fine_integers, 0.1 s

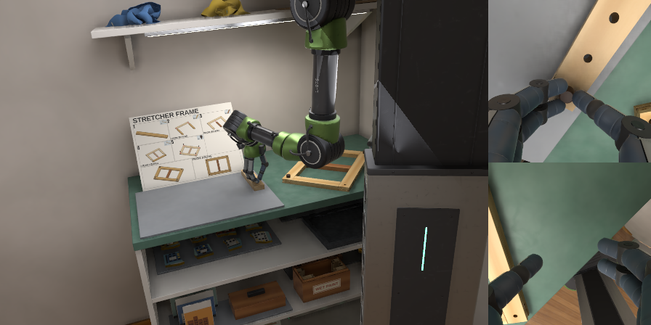R 464 10 87, -2 -7 -100, -27 -96 7, 55, tips 0 -36 145, 12 36 147, -12 36 147. L 339 474 50, 0 0 -100, 81 -59 0, 5, tips 0 11 145, 12 -11 146, -12 -11 146. Base. Camera -980 188 662, 90 22 -38, 21 -97 -9
46447,1019,8736,30422,-4133,-166,5547,0,-3633,14511,1152,3626,14690,-1152,3622,14681,33901,47358,4953,27995,14192,-5,508,0,1139,14471,1152,-1068,14645,-1151,-1088,14632,0,0,0

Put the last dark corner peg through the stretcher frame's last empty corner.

46446,1033,8737,30419,-4133,-164,5534,0,-3593,14507,1151,3615,14697,-1152,3611,14689,33927,47258,7559,27997,14182,-8,0,0,683,14316,1151,-599,14505,-1152,-615,14489,-7,8,0
